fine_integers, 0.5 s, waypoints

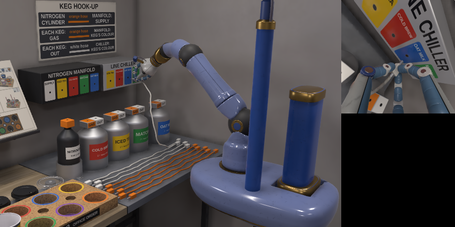R 769 -226 334, 79 -1 -62, 26 -90 35, 10, tips 0 -16 146, 7 4 142, -13 8 145. Base. Camera -568 1346 702, 56 -79 -26, -81 -58 2
76915,-22596,33382,25855,5897,12500,991,0,-1580,14556,697,361,14223,-1311,774,14550,0,0,0

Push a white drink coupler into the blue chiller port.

76824,-22633,33427,25830,5942,12489,0,-100,-469,13946,452,210,14082,-258,-382,13799,30,-29,-3
